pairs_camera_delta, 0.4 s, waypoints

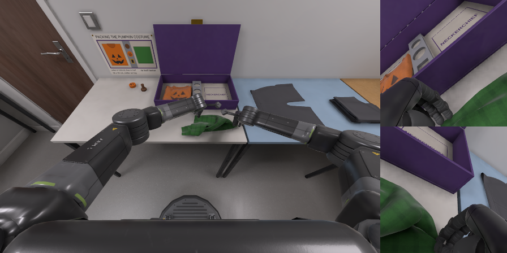R 265 -8 753, -1 61 79, 31 -75 58, 0, tips 20 49 120, 21 59 126, 4 52 123, -13 51 121, -28 53 109. L 56 -76 804, 1 60 80, -6 80 -60, 11, tips 14 -34 124, 22 -59 126, 4 -60 126, -12 -60 122, -27 -62 109. Base. Head 0 52. Camera 1424, 0 -61 -80

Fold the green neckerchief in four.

R: position x=+0 y=+0 z=+0 thumb thumb_x=+2 thumb_y=+31 thumb_z=-21 index index_x=-1 index_y=-26 index_z=-12 middle middle_x=+1 middle_y=-7 middle_z=-4 ring ring_x=+0 ring_y=+0 ring_z=+0 little little_x=+0 little_y=+0 little_z=+0 | L: position x=+0 y=+2 z=-2 rotation rx=+0.8 ry=-0.1 rz=+0.1 grip=+31 thumb thumb_x=+0 thumb_y=+17 thumb_z=+0 index index_x=+0 index_y=-17 index_z=-1 middle middle_x=+1 middle_y=-17 middle_z=+0 ring ring_x=+0 ring_y=-14 ring_z=+0 little little_x=+0 little_y=-18 little_z=+0 | base forward=+0 left=+0 turn_left=+0.0 | head pan=+0.1 tilt=+0.0
